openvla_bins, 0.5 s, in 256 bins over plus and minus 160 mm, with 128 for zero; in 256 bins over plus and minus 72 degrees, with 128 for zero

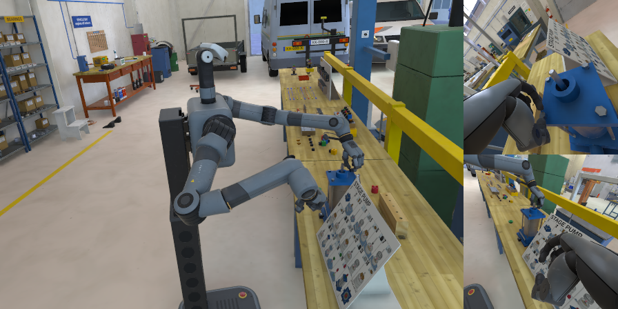R 259 189 1206, -16 72 68, 83 -27 48, 11, tips 17 28 107, 26 65 108, 6 44 75, -13 40 67. L 555 73 1580, 10 94 33, -38 -27 88, 7, tips 18 -29 106, 25 -60 108, 6 -44 74, -13 -40 65. Base. Camera 933, -7 -92 -38

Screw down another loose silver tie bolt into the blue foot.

128 128 128 128 128 128 29 128 128 128 128 128 128 128 128 128 128 128 128 127 128 129 122 51 96 11 128 123 129 128 128 129 128 128 129 128 128 129 128 128 128
